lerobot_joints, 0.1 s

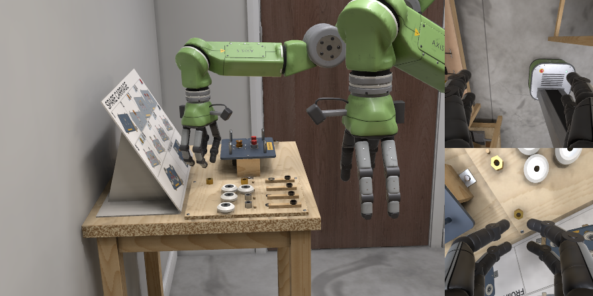R joints -2 45 10 40 142 116 83, 664 -173 890, 0 1 -100, 49 87 0, 23, tips 18 -20 146, 18 19 146, -18 19 146, -18 -19 146. L joints 29 -38 95 60 72 -161 133, 386 364 1009, 0 0 -100, 0 -100 0, 126, tips 18 74 147, 18 -74 147, -18 -74 147, -18 74 147. Torso joints 759. Base. Camera 584 1164 1336, 2 -95 -30, -100 -1 -5
{"right_j1.pos": -2.2, "right_j2.pos": 44.6, "right_j3.pos": 9.5, "right_j4.pos": 40.1, "right_j5.pos": 141.9, "right_j6.pos": 115.6, "right_j7.pos": 83.3, "right_grip.pos": 18, "right_thumb_x.pos": 18.3, "right_thumb_y.pos": -19.5, "right_thumb_z.pos": 146.4, "right_index_x.pos": 18.4, "right_index_y.pos": 19.0, "right_index_z.pos": 146.2, "right_middle_x.pos": -18.4, "right_middle_y.pos": 19.0, "right_middle_z.pos": 146.3, "right_ring_x.pos": -18.4, "right_ring_y.pos": -19.0, "right_ring_z.pos": 146.2, "left_j1.pos": 28.7, "left_j2.pos": -38.0, "left_j3.pos": 95.5, "left_j4.pos": 60.0, "left_j5.pos": 71.6, "left_j6.pos": -161.1, "left_j7.pos": 132.8, "left_grip.pos": 100, "left_thumb_x.pos": 18.4, "left_thumb_y.pos": 74.0, "left_thumb_z.pos": 146.6, "left_index_x.pos": 18.4, "left_index_y.pos": -74.1, "left_index_z.pos": 146.5, "left_middle_x.pos": -18.4, "left_middle_y.pos": -74.1, "left_middle_z.pos": 146.5, "left_ring_x.pos": -18.4, "left_ring_y.pos": 74.1, "left_ring_z.pos": 146.5, "t1.pos": 759.4, "forward.pos": 0.0, "left.pos": 0.0, "turn_left.pos": 0.0}

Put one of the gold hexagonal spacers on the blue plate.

{"right_j1.pos": -2.5, "right_j2.pos": 45.0, "right_j3.pos": 8.8, "right_j4.pos": 39.6, "right_j5.pos": 141.9, "right_j6.pos": 114.5, "right_j7.pos": 84.6, "right_grip.pos": 18, "right_thumb_x.pos": 18.3, "right_thumb_y.pos": -18.9, "right_thumb_z.pos": 145.8, "right_index_x.pos": 18.4, "right_index_y.pos": 19.3, "right_index_z.pos": 146.3, "right_middle_x.pos": -18.4, "right_middle_y.pos": 19.3, "right_middle_z.pos": 146.4, "right_ring_x.pos": -18.4, "right_ring_y.pos": -19.4, "right_ring_z.pos": 146.3, "left_j1.pos": 28.7, "left_j2.pos": -38.0, "left_j3.pos": 95.5, "left_j4.pos": 59.9, "left_j5.pos": 71.6, "left_j6.pos": -161.1, "left_j7.pos": 132.8, "left_grip.pos": 100, "left_thumb_x.pos": 18.4, "left_thumb_y.pos": 74.0, "left_thumb_z.pos": 146.6, "left_index_x.pos": 18.4, "left_index_y.pos": -74.1, "left_index_z.pos": 146.5, "left_middle_x.pos": -18.4, "left_middle_y.pos": -74.1, "left_middle_z.pos": 146.5, "left_ring_x.pos": -18.4, "left_ring_y.pos": 74.1, "left_ring_z.pos": 146.5, "t1.pos": 759.3, "forward.pos": 0.1, "left.pos": 0.0, "turn_left.pos": 0.0}
